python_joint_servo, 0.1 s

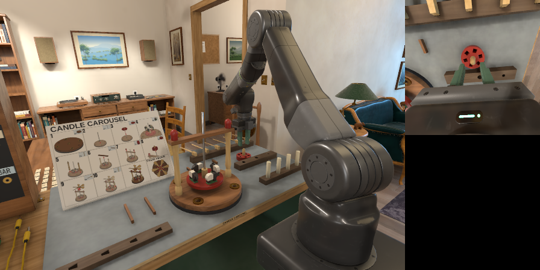R joints 16 52 69 0 58 -16, 609 -231 957, 0 0 -100, 0 -100 0, 34. Torso joints 531. Base. Camera -129 443 1319, 82 -49 -31, -53 -85 -4
arm.servo_j([0.288, 0.914, 1.211, -0.001, 1.015, -0.287])
arm.gripper.move(0.034)
torso.move(0.531)
base.move(0.000, 0.000, 0.000)

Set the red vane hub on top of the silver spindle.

arm.servo_j([0.291, 0.945, 1.224, 0.002, 0.965, -0.300])
